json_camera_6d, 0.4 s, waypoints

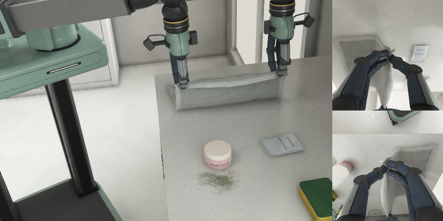R 41 -75 1043, 11 81 58, -12 -57 81, 0, tips 0 -8 146, 12 7 147, -12 7 147. L 293 -109 1053, 10 85 51, 12 50 -86, 0, tips 0 9 146, 12 -6 146, -12 -6 147. Camera 641, -9 -83 -55
{"right": {"position": [0.041, -0.075, 1.043], "rotation": [-0.986, 0.160, -0.039, -0.124, -0.568, 0.814], "gripper": 0.000, "thumb": [0.000, -0.008, 0.146], "index": [0.012, 0.007, 0.147], "middle": [-0.012, 0.007, 0.147]}, "left": {"position": [0.293, -0.109, 1.053], "rotation": [0.988, -0.144, 0.050, 0.116, 0.499, -0.859], "gripper": 0.000, "thumb": [0.000, 0.009, 0.146], "index": [0.012, -0.006, 0.146], "middle": [-0.012, -0.006, 0.147]}}

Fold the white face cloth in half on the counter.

{"right": {"position": [0.024, -0.111, 1.116], "rotation": [-0.986, 0.166, -0.033, -0.127, -0.595, 0.793], "gripper": 0.000, "thumb": [0.000, 0.019, 0.131], "index": [0.012, -0.012, 0.137], "middle": [-0.012, -0.012, 0.137]}, "left": {"position": [0.278, -0.139, 1.115], "rotation": [0.988, -0.145, 0.048, 0.110, 0.451, -0.886], "gripper": 0.000, "thumb": [0.000, -0.017, 0.131], "index": [0.012, 0.012, 0.137], "middle": [-0.012, 0.014, 0.136]}}
